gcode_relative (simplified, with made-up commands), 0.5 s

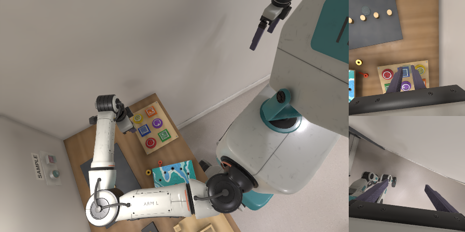R 308 -404 224, 0 0 -100, 0 -100 0, 128. L 487 282 84, 3 -4 -100, 97 -25 3, 29. Base. Camera 122 301 835, 32 -24 -92, -71 -70 -6

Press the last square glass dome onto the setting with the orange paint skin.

T2 G91 G1 X22.3 Y-100.8 Z-12.2 A-1.0 B-0.5 C-0.9 S20.0
